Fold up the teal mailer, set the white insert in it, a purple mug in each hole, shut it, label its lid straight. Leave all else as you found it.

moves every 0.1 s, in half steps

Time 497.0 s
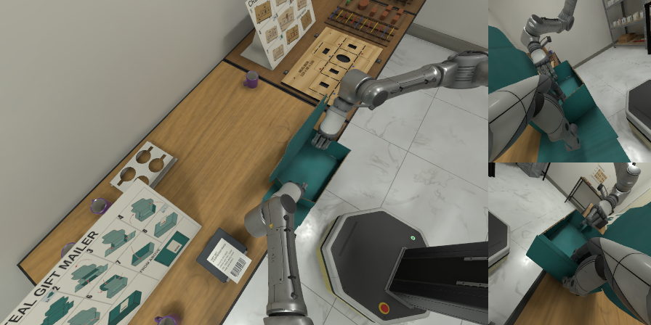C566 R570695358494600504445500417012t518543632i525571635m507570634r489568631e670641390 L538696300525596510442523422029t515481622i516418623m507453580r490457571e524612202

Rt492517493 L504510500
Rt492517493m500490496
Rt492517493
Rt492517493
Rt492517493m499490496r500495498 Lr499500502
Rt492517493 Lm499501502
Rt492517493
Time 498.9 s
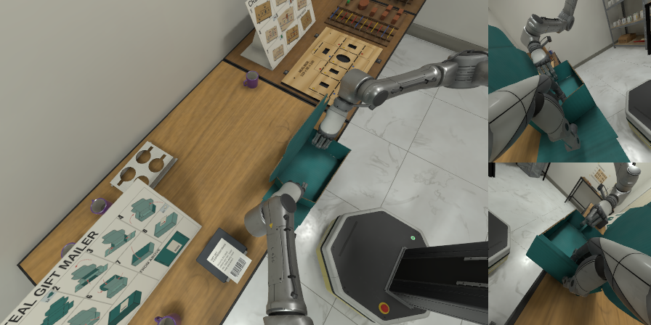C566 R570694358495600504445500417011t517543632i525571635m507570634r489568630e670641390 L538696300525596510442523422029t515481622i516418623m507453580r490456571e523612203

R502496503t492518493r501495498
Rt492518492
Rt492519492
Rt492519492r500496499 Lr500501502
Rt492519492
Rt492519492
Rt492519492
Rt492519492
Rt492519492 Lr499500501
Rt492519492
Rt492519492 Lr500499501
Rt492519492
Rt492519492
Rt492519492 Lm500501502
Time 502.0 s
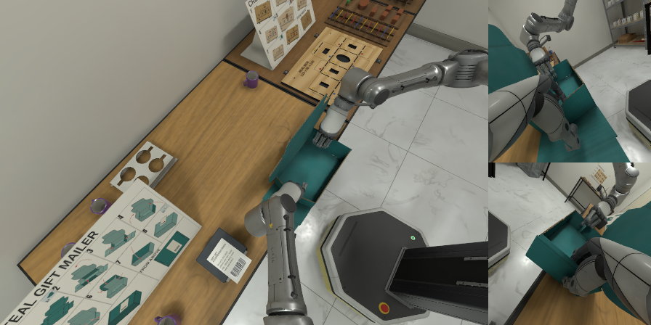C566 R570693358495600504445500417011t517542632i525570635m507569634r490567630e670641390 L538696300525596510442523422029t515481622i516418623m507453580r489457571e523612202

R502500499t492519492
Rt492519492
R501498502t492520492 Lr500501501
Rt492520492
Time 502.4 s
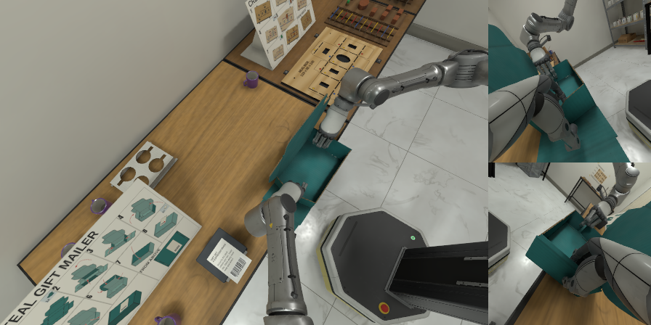C566 R570693358495600504445500417011t517542632i525570635m507568633r490567630e670641390 L538696300525596510442523422029t515481622i516418623m506453580r489457571e523612202

R502500499t492520492
R502500499t492520492 Lm501500502
Rt492520491 Lr500500502
Rt492520491
Rt495519493i498484495m500492497 Lr500499502
Rt496509497i499492498m500496499r500498499
Rt500500501i500501500m499500500r500501500
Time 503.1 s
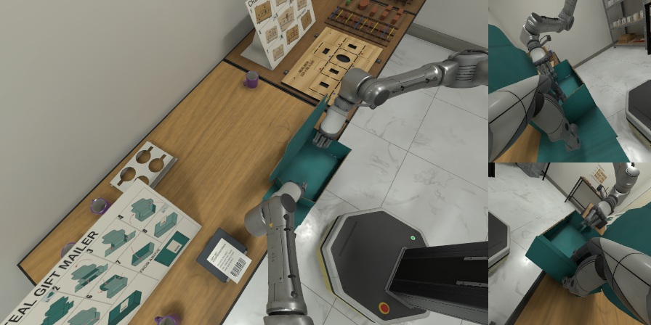C566 R570693357495600504445501417011t517541632i525569635m507568634r490566630e670641390 L538696300525596510442523422029t515481622i516418623m507453580r489457571e523612203

Rt500500499m500501500 Lr500500501
Rt500500499r500501500
Rt500500499i500500499m500500499r500501500
Rt500499500i500501500m500501500r500502500
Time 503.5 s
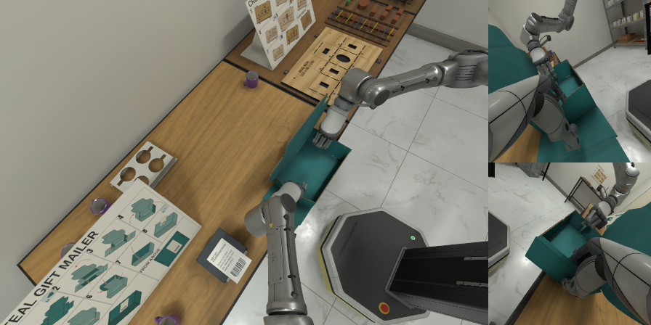C566 R570693357494600504445500417016t517539632i525572635m507570634r490568630e670641390 L538696300525596510442523422029t515481622i516418623m507453580r489457571e523612203

Rt499497500i500503500m500504500r500504500
Rt499497500i500503500
Rm500503499
Rm500500499
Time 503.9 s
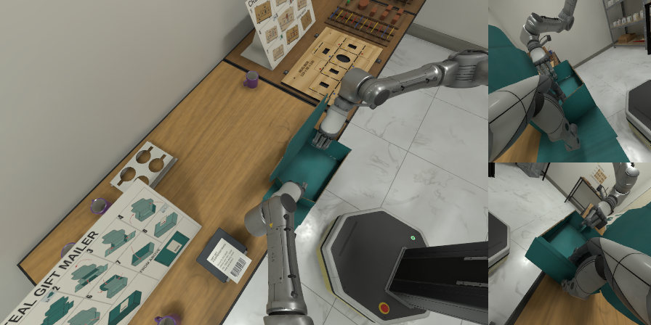C566 R570693358494600504445500417023t516536632i525576635m507575634r490572630e670641390 L538696300525596510442523422029t515481622i516418623m507453580r489457571e523612203

hold
Rm500499500
hold
Ri500499499 Lm499499502r501500501
Ri500498499m500499500
hold
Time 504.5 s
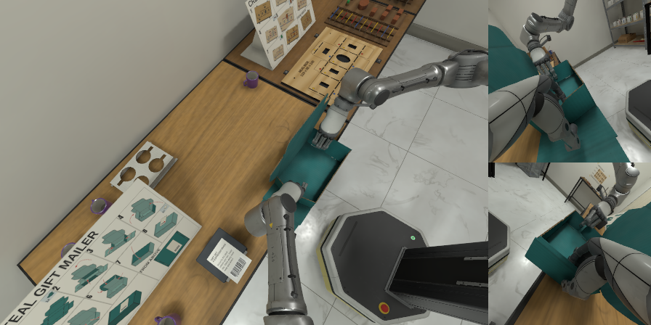C566 R570693357494600504445500417024t516536632i525576635m507574633r490572630e670641390 L538696300525596510442523422029t515481622i516418623m506453580r490457571e523612203

Lm500500502r500500501
Rm500499500
Ri499498500
Ri499497500m500498500 Lm501500502r499500502
R501494502
R502474503i500497500 Lm500501502
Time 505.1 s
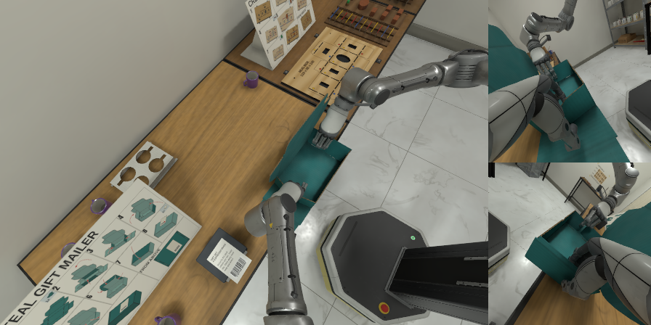C566 R570692358495600504445500417023t516536632i525575635m507574634r490572630e670641390 L538696300525596510442523422029t515481622i516418623m507453580r489457571e523612203

R502452503
R501436502
R501436502499500498500
R504458500496508493500i500499500
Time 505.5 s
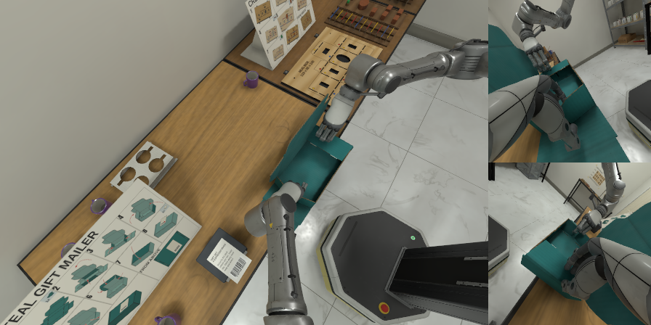C566 R570680358495600504444500417021t516536632i525573635m507572634r490572630e670635394 L538696300525596510442523422029t515481622i516418623m507454580r489457571e524612203

R507482496495514492500t499496501i500501501m500501501r500501500
Rm500500501
R502500499499502498500i500502500
Rt500498500m500499500
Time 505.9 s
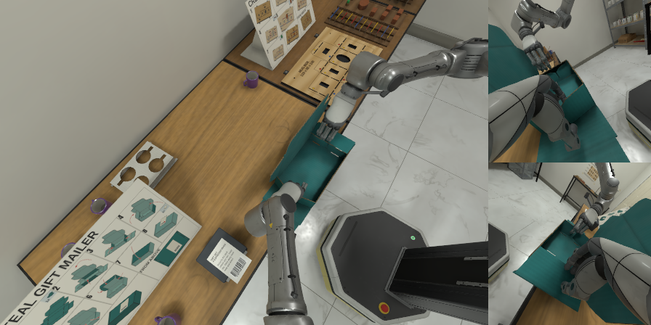C566 R571679358499600502440501420025t516532633i525574635m507573635r490573630e670635394 L538696300525596510442523422029t515481622i516418623m507454580r489457571e524612203

Lm500499502
Rt500499501i500498500m500500501r499500501
R502500499t500502501i500496500m500497501r499497501 Lr501500501
R503502501500502500500m500496501
R504504502t501504500i500496500m500495500r500495500
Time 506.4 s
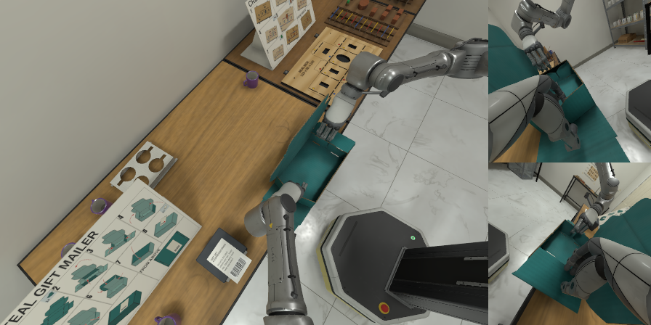C566 R571679358499600502439501421022t516532634i525571635m507570636r489571631e670635394 L538696300525596510442523422029t515481622i516418623m507453580r490457571e524612203

Rt501504500i500496500m500494500r500495500
R503502501t501504500i500496500m500494499r500495500 Lr500499502
R504504500t501503500i500496500m500494500r500495500
R503508501t501504500i500496500m500495500r500495500 L503510498
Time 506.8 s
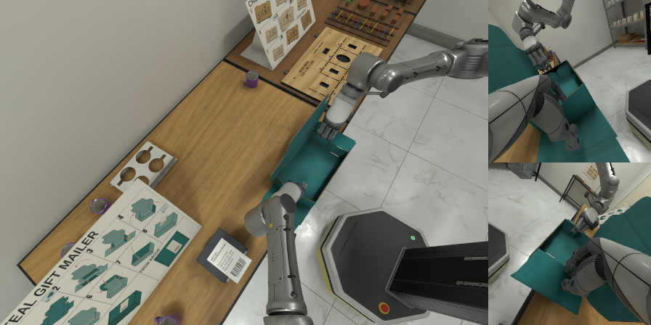C566 R572680358499600502439501421011t516537634i525566635m507563635r489565631e671635394 L538696300525596510442523422029t515481622i516418623m507453580r490457571e524612202

R503514501i500496500m500495500r500495500
R503518501t501503500i500496500m500494500r500495500 Lr499500502
R500518500t501504500i500496500r500495500
R501520502i500497501r500496500
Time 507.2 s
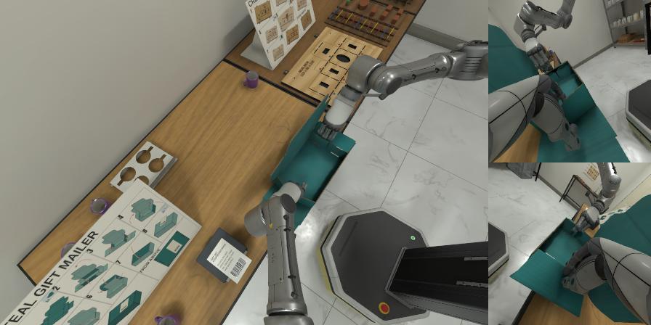C566 R572682358498600501439500421000t517541634i525560635m507556636r489558632e671636393 L538696300525596510442523422029t515481622i516418623m507453580r489456572e524612203

R504526502t501504501i500498501r500497500 L504512500
R505528504t501503500i501498501 Lr500500501
R506530506t500504498i500501500m500499499
Rt501506498i500500501
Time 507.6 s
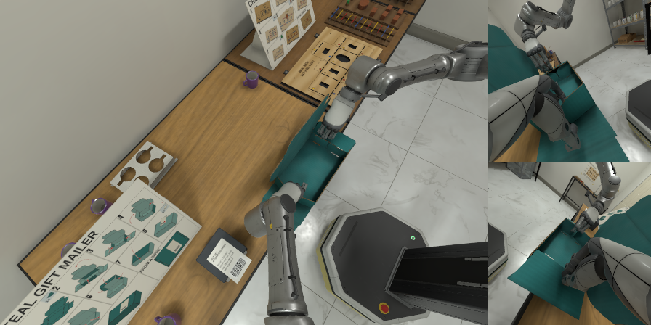C566 R571682357498600501439499421000t517543635i524554634m507554635r489555632e671637393 L538696300525596510442523422029t515481622i516418623m507453580r489456572e524612203

Ri500501500
hold
Rt501506498 Lr501500501
R506528506501500497500
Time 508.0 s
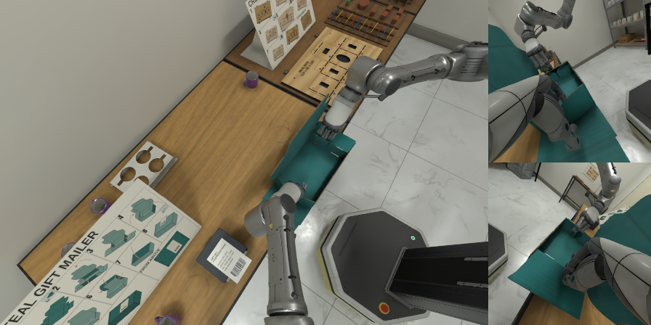C566 R571682357498600501439500421000t517543635i524554633m507554634r489555632e671637393 L538696300525596510442523422029t515481622i516418623m507453580r489456571e524612203

R506532506t501512496i500498500m500498499
R506536506t503523491i498492498m499495498 Lr500500501
R507538507t504533484i497487494m499492496
R507542507t504533484
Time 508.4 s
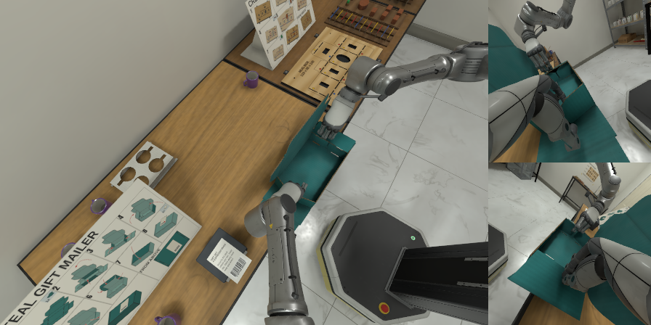C566 R571682357498600501439499421000t517544634i523552633m506551633r489555632e671637393 L538696300525596510442523422029t515481622i516418623m507453580r490456571e524612203

Rt504532484i499487494 L504512500
Rt504532484
Rt504531484
Rt503530485i494491496
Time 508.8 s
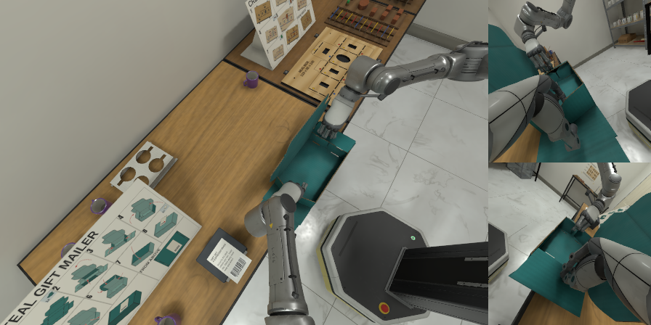C566 R572683358498600501439500421000t518546633i528550632m506551633r489555632e671637393 L538696300525596510442523422029t515481622i516418623m507453580r490457571e524612203

R506540501t503530485
Rt503530485 Lm500500502
Rt504531485i497489495 Lr499501501
Rt504531485 L504514500
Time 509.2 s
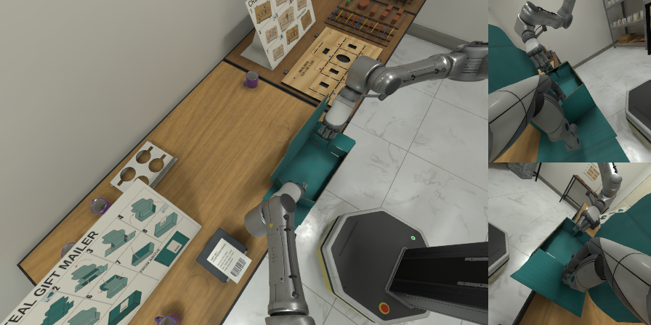C566 R572683358499600502439500421000t518545634i524552633m506550633r489555632e671637393 L538696300525596510442523422029t515481622i516418623m507453580r489457571e524612203

R502536503t503530486m500496498r500501500
R504522500t501514493i498500499m500507501r500510501 Lr500500502
R504504500t497487500i500519503m501521503r500518501 Lm500500503
R506484501498500501500t495472500i500534503m500530502r500529500
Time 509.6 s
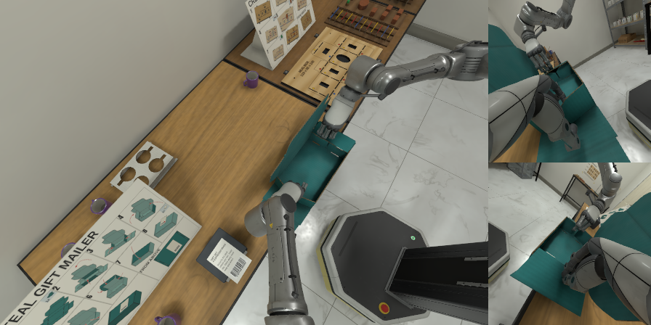C566 R572683358499600502439501421000t518544633i525555633m507558633r489564632e671636393 L538696300525596510442523422029t515481622i516418623m507453579r489457571e524612203

R504468502494500506500t495473502i500532503m500527502r500525500 L502512496
R509472511487500513500t497480500i499524500m499517500r500513499 L502510496r501499502
R517486520479498519500i499508500m500509500r500504499 Lr501499502
R519494526474498522500i500501500m500504500
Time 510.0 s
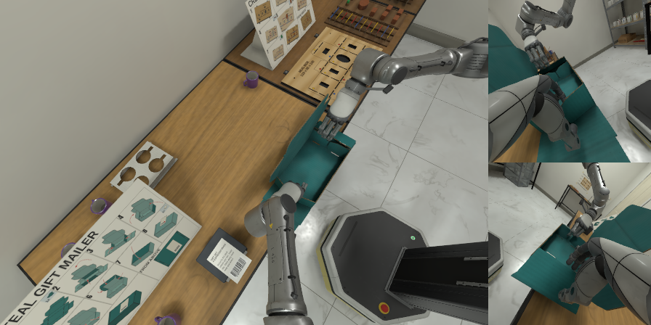C566 R574677360491599492440488421057t513515634i525590635m506587635r489588632e678636394 L538696300525596510442523422029t515481622i516418623m507453580r489457571e524612202

R520498527472498523500 L503510498
R519500526474498522500i500498500
R517502527474500522500
R517502527474498522500 L503512498
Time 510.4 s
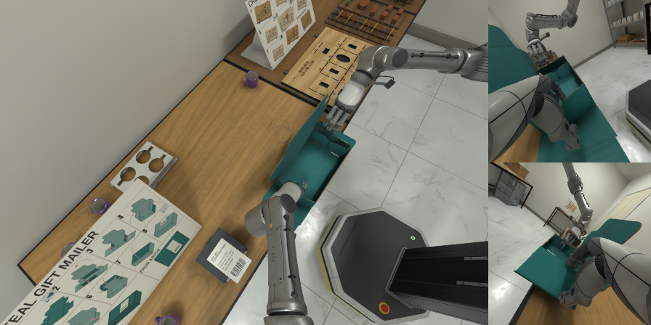C566 R577677365474593472445462426058t513514634i525588636m506588635r489588631e688639392 L538696300525596510442523422029t515481622i516418623m507453580r490457571e524612202

R518502524475498524500
R518504524475498524500
R515506524474498522500
R512516518475498521500
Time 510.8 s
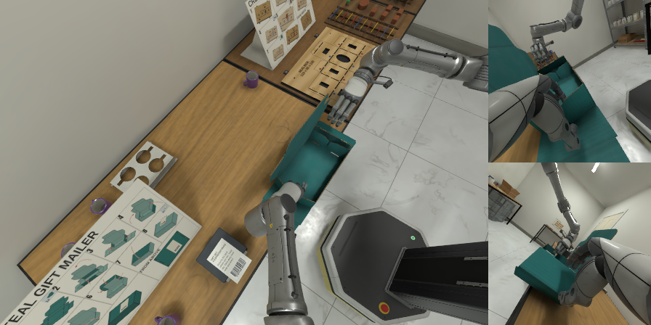C566 R580676370459579455455439435058t513514634i525588636m506588635r489588631e692646387 L538696300525596510442523422029t515481622i516418623m507453580r490457571e524612202

R508526512479498519500
R502534503485500510500 Lr499500502
R498536497493500504500
R495536492495498503500
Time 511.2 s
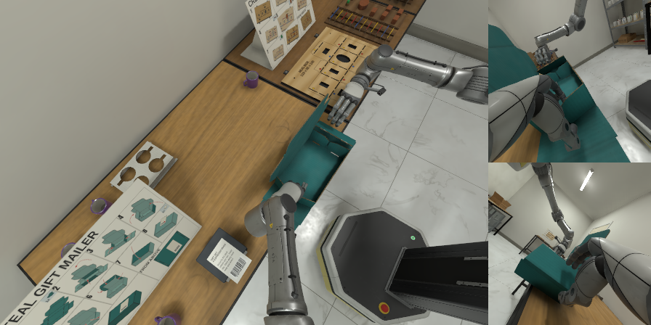C566 R580683371452569446462428442058t513514634i525588636m506588635r489588631e689652381 L538696300525596510442523422029t515481622i516418623m507453580r489457571e524612202

R492532491497500502500
R487522484498500501500
R483512478
R480504473 Lr501499502
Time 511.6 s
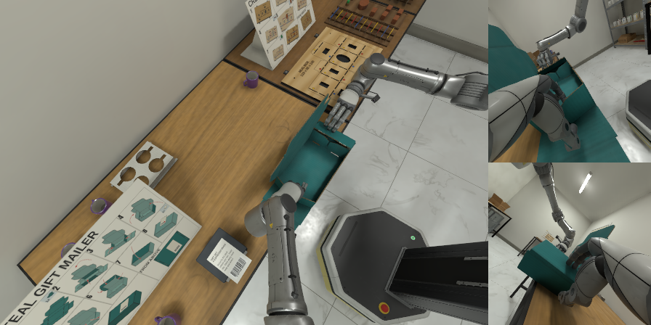C566 R578688368452567444463426444058t513514634i525588636m506588635r489588631e685655378 L538696300525596510442523422029t515481622i516418623m507453580r489457571e524612202

R480498473502500499500
R481494474507500496500e494496506
R483490473512502492500e499488513
R483486473516502487500
